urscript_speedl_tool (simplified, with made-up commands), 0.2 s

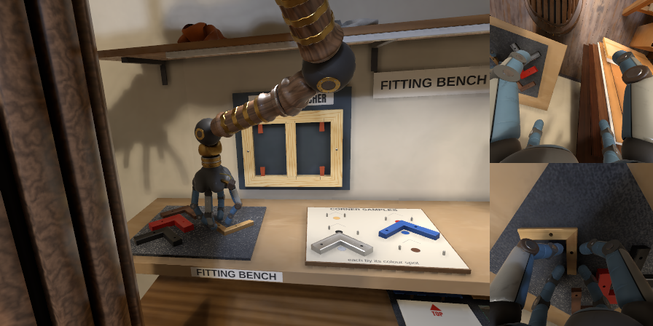R -117 428 949, 0 100 0, -98 0 19, 50, tips 0 -35 179, 35 0 179, 0 34 179, -34 0 179. L -531 122 904, 0 100 0, -60 0 -80, 195, tips 0 110 179, 110 0 179, 0 -110 179, -110 0 179. Base. Camera 465, -2 25 97, 100 7 0

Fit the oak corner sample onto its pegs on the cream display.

right: speedl(in_tool([-0.002, 0.001, 0.030, -0.02, -0.03, -0.01]), a=5)
right: rq_move(200)
right: set_thumb([0.000, 0.020, 0.000])
right: set_index([-0.022, 0.000, 0.000])
right: set_middle([0.000, -0.022, 0.000])
right: set_ring([0.019, 0.000, 0.000])
left: speedl(in_tool([0.000, 0.000, 0.000, 0.00, 0.00, 0.00]), a=5)
left: rq_move(0)
left: set_thumb([0.000, 0.000, 0.000])
left: set_index([0.000, 0.000, 0.000])
left: set_middle([0.000, 0.000, 0.000])
left: set_ring([0.000, 0.000, 0.000])
set_base([0.000, 0.000, 0.00])
